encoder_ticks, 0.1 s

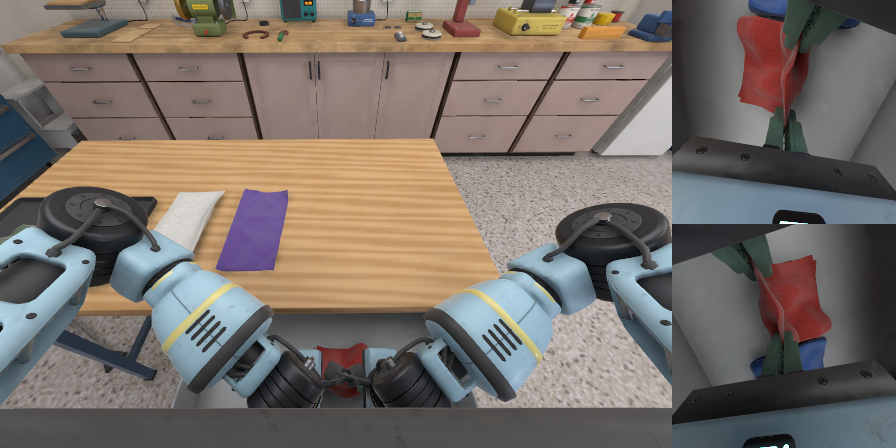R joints 98 21 -125 133 35 -70 39, 267 -53 777, 21 19 -96, 98 -3 21, 4. L joints 101 13 -125 130 43 -71 40, 262 37 777, 18 -11 -98, -98 0 -18, 4. Torso joints 446. Base. Head 0 49. Camera 169 0 1356, 66 0 -75, 0 -100 0
3167,2285,626,3560,2441,1252,2486,4,3200,2194,621,3523,2538,1240,2508,4,446,0,0,2048,2047,2601

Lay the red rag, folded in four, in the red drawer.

3145,2279,618,3557,2435,1255,2494,0,3181,2188,613,3522,2534,1244,2518,0,445,0,0,2048,2048,2601
